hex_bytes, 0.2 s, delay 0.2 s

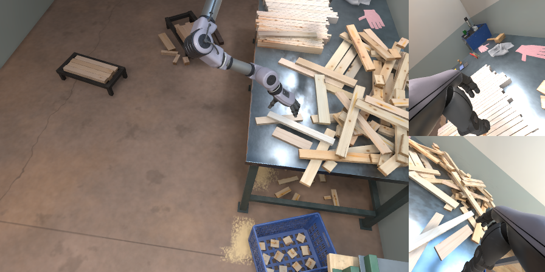R 353 1067 892, 0 100 0, 99 0 -17, 96, tips 15 -12 123, 26 105 124, 5 106 125, -16 106 122, -40 102 103. L 775 1028 1761, 0 100 0, -18 0 -98, 58, tips 15 -10 125, 24 -84 126, 5 -83 125, -14 -84 122, -36 -84 110. Base. Camera 2119, -1 82 57, 100 2 0

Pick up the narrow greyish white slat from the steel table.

80080080080080080000080080080080080080080080080080080080080080080080080080080080080064C8008008008008008008008008008008008008008008007916197B7
